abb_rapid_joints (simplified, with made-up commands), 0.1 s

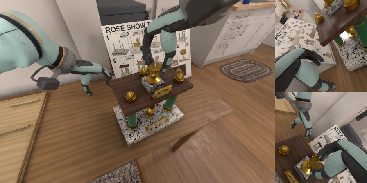R joints 135 65 -66 113 122 -93 75, 523 -42 245, 4 -1 -100, 80 60 2, 32, tips 12 16 105, 20 60 106, 5 61 105. L joints 99 75 -47 118 113 -84 46, 560 128 129, 1 -1 -100, -69 73 -1, 55, tips 13 -5 105, 20 -73 105, 5 -73 105. Torso joints 47. Base. Head 0 21. Camera 316 0 373, 68 0 -73, 0 -100 0
T_ROB_R: MoveAbsJ [135.4,65.3,-65.6,112.8,122.5,-93.5,74.6], v10, fine, tool0;
T_ROB_R: g_MoveTo 31.9;
T_ROB_R: Set_thumb [12.2,16.1,104.8];
T_ROB_R: Set_index [19.8,60.5,105.6];
T_ROB_R: Set_middle [5.5,60.7,105.0];
T_ROB_L: MoveAbsJ [98.7,75.1,-46.6,118.0,113.1,-83.7,46.4], v10, fine, tool0;
T_ROB_L: g_MoveTo 55.1;
T_ROB_L: Set_thumb [12.7,-5.1,104.6];
T_ROB_L: Set_index [20.3,-72.8,105.0];
T_ROB_L: Set_middle [5.2,-72.9,105.3];
Set_torso [46.8];
Set_base [0.0,0.0,0.0];
Set_head [-0.1,21.4];

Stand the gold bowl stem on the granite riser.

T_ROB_R: MoveAbsJ [137.6,66.2,-65.0,110.4,126.3,-95.8,73.2], v150, fine, tool0;
T_ROB_R: g_MoveTo 38.9;
T_ROB_R: Set_thumb [12.2,11.1,104.8];
T_ROB_R: Set_index [19.8,66.5,105.6];
T_ROB_R: Set_middle [5.5,66.2,105.0];
T_ROB_L: MoveAbsJ [98.7,75.0,-46.6,118.0,113.1,-83.7,46.4], v10, fine, tool0;
T_ROB_L: g_MoveTo 55.5;
T_ROB_L: Set_thumb [12.7,-5.0,104.6];
T_ROB_L: Set_middle [5.1,-73.0,105.3];
Set_base [0.0,-0.2,0.0];
